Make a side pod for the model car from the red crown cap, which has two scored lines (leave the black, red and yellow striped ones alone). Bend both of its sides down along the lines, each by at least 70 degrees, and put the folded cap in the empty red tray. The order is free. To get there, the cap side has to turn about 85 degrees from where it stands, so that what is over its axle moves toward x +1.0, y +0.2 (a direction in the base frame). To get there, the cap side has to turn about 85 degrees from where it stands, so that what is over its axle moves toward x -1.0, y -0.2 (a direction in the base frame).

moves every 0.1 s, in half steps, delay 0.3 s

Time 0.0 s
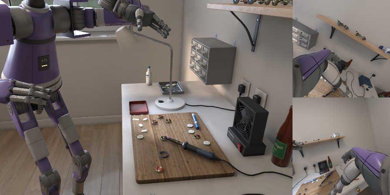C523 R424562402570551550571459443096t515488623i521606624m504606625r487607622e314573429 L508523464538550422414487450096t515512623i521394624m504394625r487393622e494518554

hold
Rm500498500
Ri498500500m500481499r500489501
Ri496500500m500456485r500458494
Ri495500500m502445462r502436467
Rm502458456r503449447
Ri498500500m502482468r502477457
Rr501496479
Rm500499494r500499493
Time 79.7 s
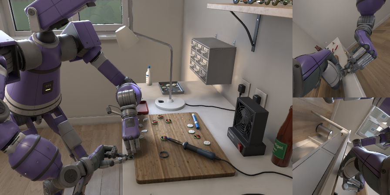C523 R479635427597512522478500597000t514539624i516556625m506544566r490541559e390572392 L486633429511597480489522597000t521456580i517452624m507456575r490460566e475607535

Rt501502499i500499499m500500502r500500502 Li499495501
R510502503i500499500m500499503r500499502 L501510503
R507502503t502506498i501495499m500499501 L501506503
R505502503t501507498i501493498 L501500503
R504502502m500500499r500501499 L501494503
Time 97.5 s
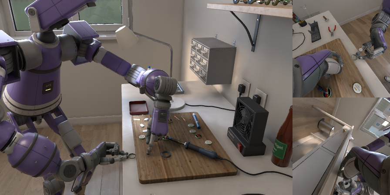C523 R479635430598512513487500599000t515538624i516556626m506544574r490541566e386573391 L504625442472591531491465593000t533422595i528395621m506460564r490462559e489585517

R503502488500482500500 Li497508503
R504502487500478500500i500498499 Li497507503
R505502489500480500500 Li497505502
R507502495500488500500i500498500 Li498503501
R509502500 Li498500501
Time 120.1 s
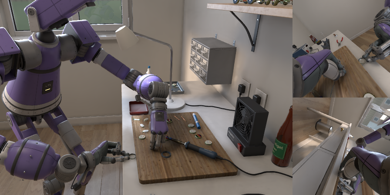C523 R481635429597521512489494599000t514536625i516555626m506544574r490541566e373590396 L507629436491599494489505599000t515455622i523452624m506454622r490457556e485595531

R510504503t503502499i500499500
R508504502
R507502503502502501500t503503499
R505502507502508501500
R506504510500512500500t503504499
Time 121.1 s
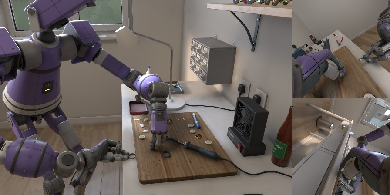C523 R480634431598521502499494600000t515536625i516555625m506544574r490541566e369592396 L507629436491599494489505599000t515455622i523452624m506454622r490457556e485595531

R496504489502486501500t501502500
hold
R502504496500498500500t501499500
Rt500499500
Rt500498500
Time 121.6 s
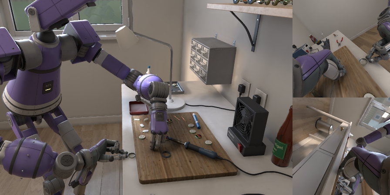C523 R479634431597521509492493599000t516541624i516556626m506544574r490541566e370590395 L507629436491599493489505599000t515455622i523452624m506454622r490457556e485595531

Rt500498501 L504504497500500500500
Rt500497501
Rt500497501 Lt505468482i495516492m498513493
Rt501497501 Lt505469482
Rt501497500i500500499 Lt505470483i495515492m499512493
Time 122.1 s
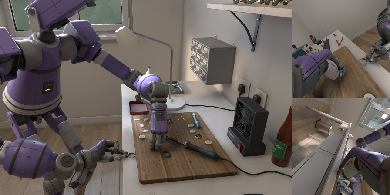C523 R479635430597521510491493599000t515540624i516556626m506544574r490541566e370590395 L508629436491599494489505599000t515455622i523452624m506454622r490457556e485595531

L498504499502500501500t503476488i496512494m499509495r500500501
Rt501498500 L497506501504500502500t503475487r500501502
L496510503505500503500t505469482i495514492m499513492
Rt501501500i500499500 L496516503t506467478i494517490m500515490r499500500
Rt501507498i501494498m500500498r500500498 L496524503t506468479r500499499
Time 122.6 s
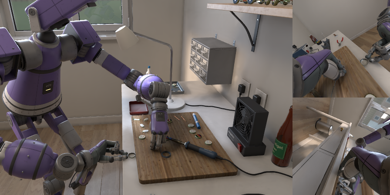C523 R479634430597521510491493599000t515538624i516556625m506544574r490541566e370590395 L508629435491599494489505599000t515454623i524453624m505454623r490457556e485595530

R502502501500502500500t501508498i501493498m500500497r500500497 L496530503
R502502501500504500500i501495498m500500497 L496536503m499514491r500500499
R502502501500504500500t500504499m500500497r500500497 L494540504i495517491
R504502502502504501500t500503499i500498499m500500497r500500497 L493544505
R504502500502506501500t500502499i500498500m500500497
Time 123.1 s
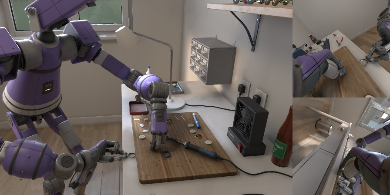C523 R479634431597521508493494600000t515541623i517553624m506544571r490541564e370590396 L507629435490599494489505599000t515452622i523453624m505455622r490457556e485595530

R504504500m500500497r500500497
R507504499500502500500i500498500r500501498
R509504500t500501500i500499500
R509504500t501502500r500501500
R510504498t501501500m500500501r500500501
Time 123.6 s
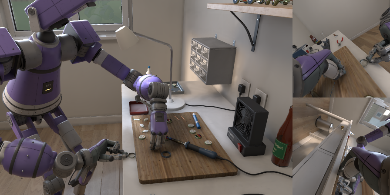C523 R479635431598521505496493600000t515541623i517553625m506544567r490541560e369591396 L507629435491599493488506599000t515452622i523454624m505455622r489457556e485595530

R512504499t501499500i500502500m500500503r500499502
R514504498500498500500m500500504r500499503
R516504494500490500500m500500504r500499504
R517504493500484500500t501501500i500499500
R520504496t501505499i501494498m500500499r500501500
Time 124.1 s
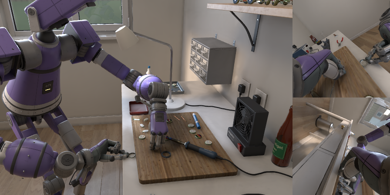C523 R480635431598521505496493600000t515540623i516554625m507544569r490541561e370591396 L507629435491599493488506599000t515452622i523454624m505455622r489457556e485595530

R520502501r500501498
R523502502m500500497
Rr500500498
Rm500500498
Rr500500498
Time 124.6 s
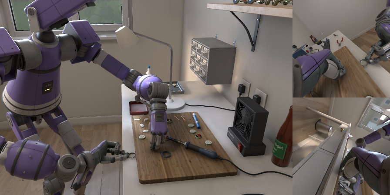C523 R480635430597521512489493599000t514542623i516555625m507544570r490541562e373590396 L507629435491599493488506599000t515452622i523454624m505455622r489457556e485595530

Rm500500498
hold
R525502503r500501499
R527500504m500500499r500501499
R527498504m500500499
R529498505500498500500r500500499
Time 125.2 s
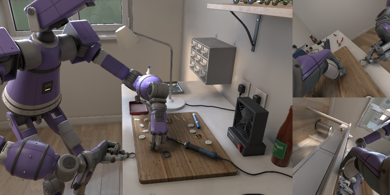C523 R480635430597521512489493599000t514542623i516555625m507544567r490541559e373590396 L507629435491599493488506599000t515452622i523454624m505455622r489457556e485595530

hold
R527498504
R527498504500500500500
R527498504500500504500
R529496505500500509500
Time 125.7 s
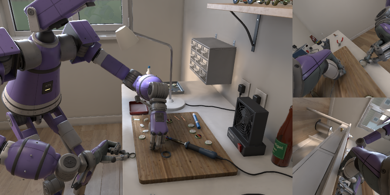C523 R481634430597521512489493599000t515540623i517554625m507544566r490542558e373590396 L507629435491599493488506599000t515452622i523454623m505455622r489457556e485595530

R531494506499498517500
R531492506500498524500
R533492505499498530500
R531492504498500528500
R530496503498500514500
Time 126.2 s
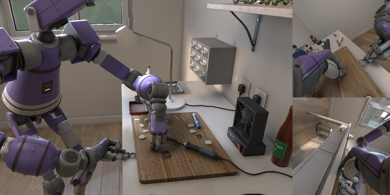C523 R481634431593533512490493599000t516539624i517553624m507544566r490542558e376584393 L507629435491599493488506599000t515452622i523454623m505455622r489457556e485595530

hold
Rt499497501i499504502m500500505r500499506
hold
Rt500497501r500499506
Ri500501500m499500505r500499504
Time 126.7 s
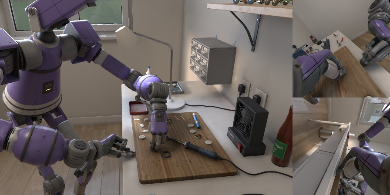C523 R484633431589545512491493599000t515540624i516554625m507544568r490541561e382577391 L507629435491599493488506599000t515452622i523454623m505455622r489457556e485595530

hold
Rt501498500m500500503r500500501
hold
hold
hold
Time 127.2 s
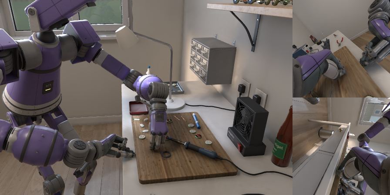C523 R484633431589545512491493599000t515538624i516556626m506544574r490540566e381577391 L507629435491599493489506599000t515452622i523454623m505455622r489457556e485595530

hold
R498498499501500498500
R492492498501500494500
R484496497502500486500
R477506493503500479500t500501500
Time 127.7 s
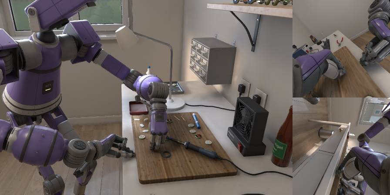C523 R484632431589544512490493599000t515537624i516556626m506544574r490540566e381577391 L507629435491599493489506599000t515452622i523454623m505455622r489457556e485595530

R474512494502500477500
R478514494501500479500
R488512497502500487500
R497506496501500494500
hold
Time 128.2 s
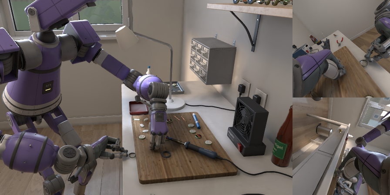C523 R478632431595528512489493599000t516538624i516556626m506544574r490540566e371585393 L507629435491599493488506599000t515452622i523454623m505455622r489457556e485595530

hold
hold
hold
R504504500
R504504502
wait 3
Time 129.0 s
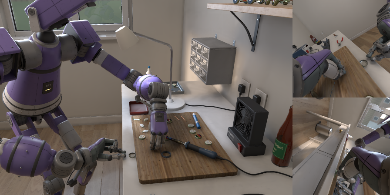C523 R478633431596525512489493599000t516538624i516556626m506544574r490540566e370587394 L507629435491599493489506599000t515452622i523454623m505455622r489457556e485595530

R507504495500492504500 L494544504
R512506493499484506500 L493544501
R515508492498480508500
R514508493498480508500
R513506495 L492544503505502503500
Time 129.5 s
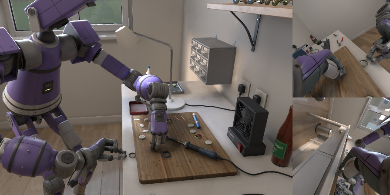C523 R478633430595527518484493598000t516538624i516556626m506544574r490540566e374586393 L507629435491599493488506599000t515452622i523454623m505455622r489457556e485595530

R512506499
R511506501
R511504501
R510504503500508500500t500499501
R508504506500514500500
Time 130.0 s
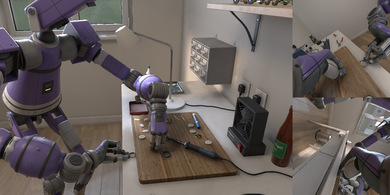C523 R481634430592531526475494597000t515539624i516556626m506544574r490540566e380584394 L507629435491599493489506599000t515452622i523454623m505455622r489457556e485595530

R506504510500518500500
R508502511502518501500
R508500506t501500500
R510496503501504498500
R511494501500500496500
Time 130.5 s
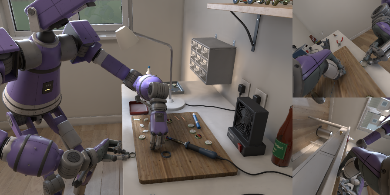C523 R481634431594531514488493599000t514537625i516556625m506544574r490540566e375586394 L507629435491599493489506599000t515452622i523454623m505455622r489457556e485595530

R511494501502500496500t500501499
R513496500502500496500
R515496501t498502499
Rt498503499
R513500502501500498500t498504499
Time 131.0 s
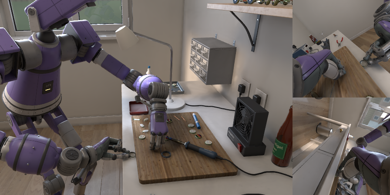C523 R481633432595529513488493599000t516536625i516556625m506544574r490540566e374586394 L507629435491599493489505599000t515452622i523454623m505455622r489457556e485595530

hold
hold
hold
Rt497504499i500498499
Rt497503500
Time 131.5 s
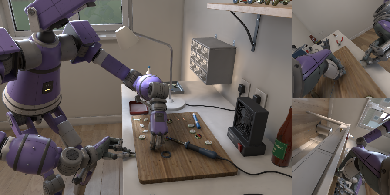C523 R482632432595528513489493599000t516537624i516558626m506544574r490540566e375586394 L507629435491599493489505599000t515452622i523454623m505455622r489457556e485595530

Ri500496499
Ri500495499
R508506497499496502500
R504510495498490504500i501494498
R501512494501490503500i501494498
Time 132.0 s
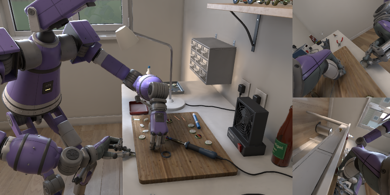C523 R482632432595528513488493599000t515538625i516559626m506544574r490540566e375586394 L507629435491599493489506599000t515452622i523454623m505455622r489457556e485595530

R499510493i501493498
R496508494
R493504492
R491504491501494498500t501499500i500501500e497492496
R494504490500486496500i500503501
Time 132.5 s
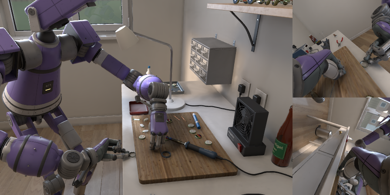C523 R480634431594529518483493598000t513540624i517553625m506544574r490540566e376586394 L507629435491599493489506599000t515452622i523454623m505455622r489457556e485595529

R499504493500488496500t502498500
hold
Rt501499500
L504502497500500500500
hold
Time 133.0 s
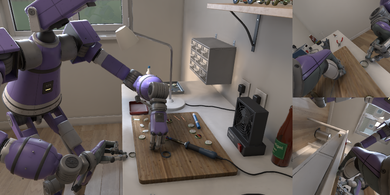C523 R478634430593526525476494597000t515538624i517555625m506544574r490540566e377585394 L507629435491599493489506599000t515452622i523454623m505455622r489457556e485595529

L502504496
hold
Lt505469480
hold
Rt500495500i499506500 Lt505471482i495515492m499513492r500499499
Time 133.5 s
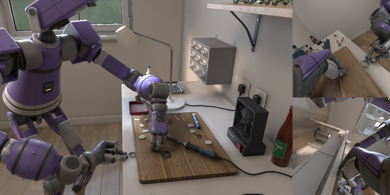C523 R479634430593526525476493597000t515538624i517555626m506544574r490540566e377585394 L508629434491599493489506599000t515451622i523453624m505455622r489457556e485595530

Rt500489500i498511500 Lt503479487i497511495m499509495r500499498
Rt500484500i499516500 Lt501487492i499507497m499505498r500499498
Rt500486500i499514500 Lt499494496i499502500m499501500r500499498
Lt498503499i499497501m499497502r500499498
Rt501495500 Lt498506501i500496502m501495503r500500501
Rt501496500 Lr500501503
Li501497501m500495503r500502505
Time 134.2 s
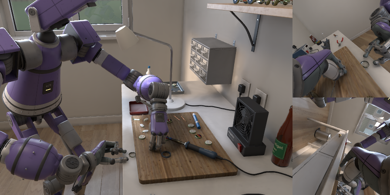C523 R479634430593526525476493597021t515522624i515572626m506544574r490540566e377585394 L507629434491599493489506599000t515452621i525454624m504455622r490456554e485595530

Lt498504501r500502504
Li501497501m499495503r500501503
hold
Lt498504500r500500502
hold
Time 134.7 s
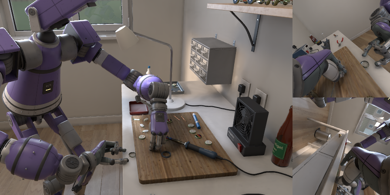C523 R479634430593526525476493597026t515518624i515574626m506544574r490540566e377585394 L507629434491599493489506599000t515454621i525451625m504454623r490458559e485595530

Rt501500501 Li502497501
Lt498504501m499494503
R498500499
Lt499504501
Rt501501500 Li501497501
R500500500
Rt501501499
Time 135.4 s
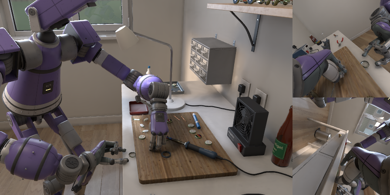C523 R478634430593526525476494597025t515519625i515574626m506544574r490540566e377585394 L507629434491599493489506599000t515456620i526451625m504454623r490458561e485595530

Rt501504499i500497500 L500506500502500501500
R503500499499496502500t500509500i500492500 L500506504504500502500
R504500497497490505500t500512500i500488500 L499508511505502503500t499504501
R505500498495488506500t500511500i501489500 L499516511m499495503
R505500498495488506500t500508498i501490498m500500499r500500499 L499524506504500502500t499498499i499503499m499499502
R505498498496488509500t500499500i500498500m499500500r500499500 L499530506t501481491i496511495m498507497
R505500498496490509500t500502499i500496499r500499500 L497536507t503468481i493517491m498513492r500500499
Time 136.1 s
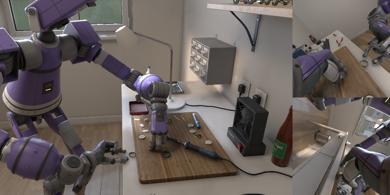C523 R479634430590530530470495595007t515531624i516562626m507544574r490540566e379583394 L507629435490599494490505599000t515459620i527449626m504451623r490458561e485594530

R507500499495490506500t502515495i503484494m500500498r500500498 L496540509t503472483r500499497
R508500497495488506500t500501500i500501500m501500500r500501500 L497544512t501489494i496511495m500507496
R508500497496488509500t501506498i501495498m500500499r500501499 L503546512t499497498i500508498m496501500r500499497
R508500497496490509500t499494503i498509503m500500501r500500501 Lt498504501i500503500m497493505r500499498
R504500497496494505500t500501500i500499500 Lt496511504i500497502m498488507r500499498
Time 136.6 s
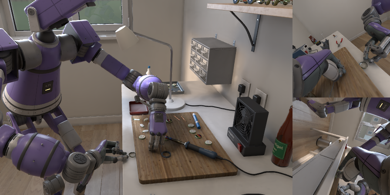C523 R479634430585537537461497592000t516539622i517552622m506544573r490540565e386580394 L507629434490599492489507599000t517445615i524452624m505459618r490458558e485595529

R504502497t499495502i499507502 Lt498514505i501495502m499488506r500499498
Lm499490505r500501501
Ri499504501 Lt497512504r500502503
Lr500502504
hold
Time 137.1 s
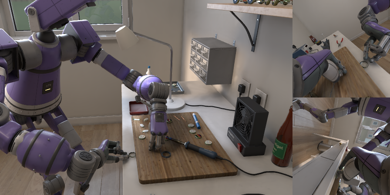C523 R480634429582541540457498590002t515535624i516559625m506544574r490540566e389578394 L507629434490599493489506599000t515449616i525453625m504455622r490456555e485595530

Lt496512504i502495502r500500502
Li503495502
hold
R505502498 Lt496511504i503494502
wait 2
Li503494502
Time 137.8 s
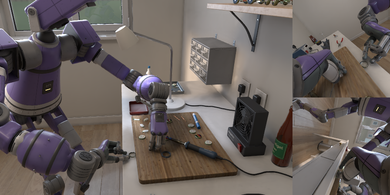C523 R480634429582541540457498590004t515533624i516560625m506544574r490540566e389578395 L507629434490599493489506599000t515450616i525454624m504455622r490458560e485595530

hold
R505504498502496501500
R511504496505492503500
R513504500505492503500
R514504502
R512504503
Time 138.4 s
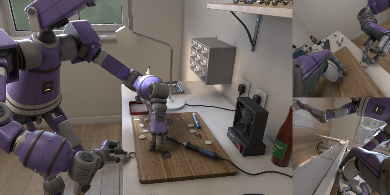C523 R481634429581540543454496589004t515533624i516560625m506544574r490540566e392579396 L507629434490599492489506599000t515450616i526453625m504455622r490458560e485595530

R511504501
R510504503500504500500
R508504506500512500500
R505504507500520500500
R505504507500522500500i500497500
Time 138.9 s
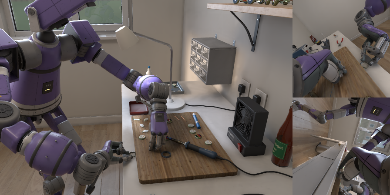C523 R482634430580540544454495589005t515533624i515563626m506544574r490540566e394580398 L507629434490599492489506599000t515450616i526453625m504455622r490458560e485595530

R505504507500524500500
R505504507500524500500i501496499
R505502507502524501500t501501500
R508502506502524501500i501496499
R509504504500520500500i500496499 Lt495510503
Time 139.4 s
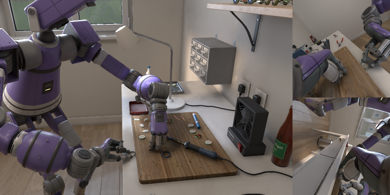C523 R482634432587540529471495595006t514532625i515562626m506544574r490540566e385580394 L507629434490599492489506599000t515450616i526453625m504455622r490458560e485595530

R508504502t501503499
R507504499i500495499
Rt502504499
Rt502505499
R508504497501502498500i501495499
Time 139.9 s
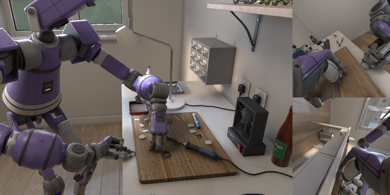C523 R482634433590540518483495598007t514530625i515562626m506544574r490540566e380581393 L507629434490599492489506599000t515451615i526453625m504455622r490458560e485595530

R508504497501502489500t502506499i501494499
R507506499501502483500
R507506499502502481500t501506499
R508504497503502484500t501507499i501494498
R508502497502502487500t500507499i501494498
R507502499500500491500i501494498
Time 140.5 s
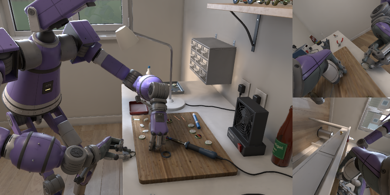C523 R482634433594529517483495598007t516531625i515562626m506544574r490540566e377586394 L507629434490599492489506599000t515451615i526453625m504455622r490458560e485595530

R506502501t500503499
Rt499498500i499503501
R505498498t499496500i499504501
R505498498t499496501i499504501
hold
